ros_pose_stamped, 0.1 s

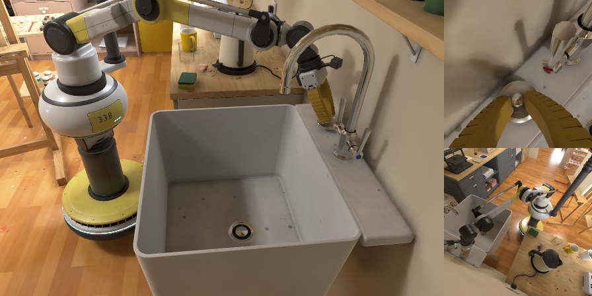R 893 304 892, 47 8 -88, 17 -98 0, 18. Camera 1181 -557 1443, -50 61 -62, 77 64 0
pose: {position: {x: 0.8930, y: 0.3042, z: 0.8920}, orientation: {x: -0.966, y: -0.084, z: -0.244, w: 0.022}}
gripper: {position: 0.0176}

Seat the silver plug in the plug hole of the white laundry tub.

pose: {position: {x: 0.8673, y: 0.2946, z: 0.9190}, orientation: {x: -0.966, y: -0.088, z: -0.244, w: 0.023}}
gripper: {position: 0.0118}
